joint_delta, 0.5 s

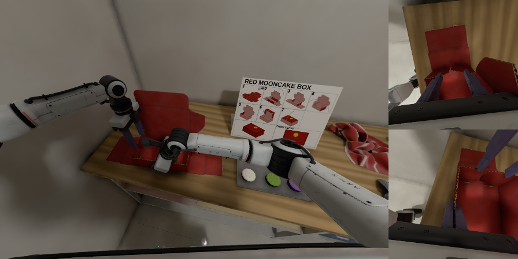R joints 57 6 -83 86 -122 60 -3, 416 166 819, 10 50 -86, 99 -17 2, 3. L joints 79 40 -87 81 84 -87 -59, 522 246 883, -3 1 -100, 98 -17 -3, 66. Torso joints 389. Base. Head -2 48. Camera 146 -3 1357, 67 -2 -74, -3 -100 0

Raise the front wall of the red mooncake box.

R486503493480507488484497 L479519495527484523510499 T498 B500500500
